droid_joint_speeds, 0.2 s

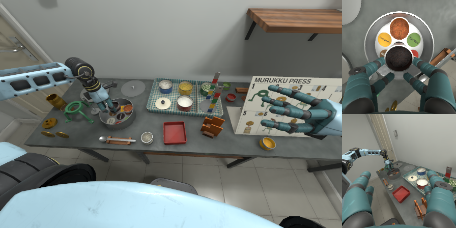R joints -22 51 42 136 130 -64 60, 360 -198 1148, 34 93 -15, 89 -37 -26, 112, tips 19 -66 131, 19 66 131, -19 66 131, -19 -66 131. L joints -36 102 23 109 -85 73 -111, 415 404 910, 2 -1 -100, -71 -71 0, 50, tips 18 33 131, 19 -33 131, -19 -17 128, -19 17 128. Torso joints 685. Base. Head 12 55. Camera 123 15 1374, 56 12 -82, 20 -98 0

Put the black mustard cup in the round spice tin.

[0.00, -0.01, -0.01, -0.01, -0.01, 0.00, -0.01, 0.00, 0.000, 0.000, 0.000, 0.000, 0.000, 0.000, 0.000, 0.000, 0.000, 0.000, 0.000, 0.000, -0.33, 0.01, -0.02, -0.07, -0.05, -0.40, -0.05, 0.69, 0.000, 0.012, 0.000, 0.000, -0.015, 0.005, 0.000, -0.018, 0.003, 0.000, 0.018, 0.003, 0.004, 0.000, 0.000, 0.00, 0.00, 0.00]
